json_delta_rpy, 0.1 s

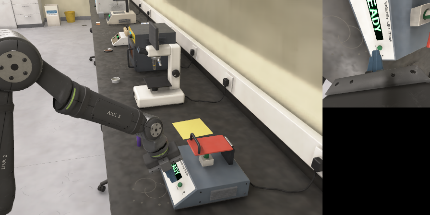R 191 -511 89, 0 -35 -94, 0 -94 35, 0. Camera -505 -314 734, 86 -20 -47, -23 -97 -1

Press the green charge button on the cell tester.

{"arm": {"position": {"x": -0.3, "y": -2.3, "z": -3.7}}}
